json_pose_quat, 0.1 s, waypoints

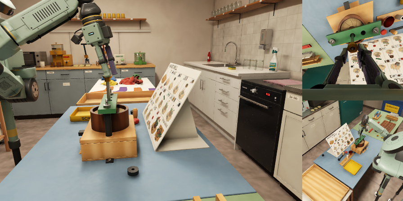R 589 -318 266, 24 -10 -97, 39 92 0, 27. Base. Camera 545 -1021 337, 25 94 -25, 96 -26 -1
{"arm": {"position": [0.589, -0.318, 0.266], "rotation": [0.128, 0.198, 0.971, -0.026], "gripper": 0.027}, "base": [0.000, 0.000, 0.000]}

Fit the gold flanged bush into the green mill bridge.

{"arm": {"position": [0.589, -0.317, 0.223], "rotation": [0.127, 0.198, 0.972, -0.025], "gripper": 0.022}}
